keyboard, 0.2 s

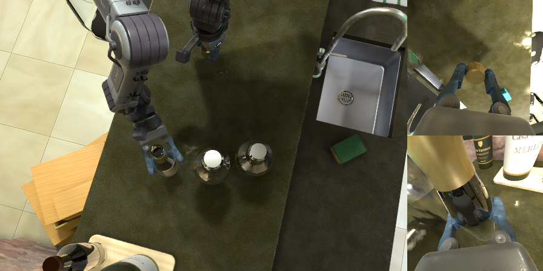R -105 919 146, 39 35 -85, -91 0 -42, 58. L -1 825 407, -1 100 0, -60 -1 80, 32. Base. Camera 1053, -1 97 23, 100 1 0

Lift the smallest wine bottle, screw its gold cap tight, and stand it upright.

R> d25 r1 w34 e2 x9 L> d18 r28 s10 q7 x31
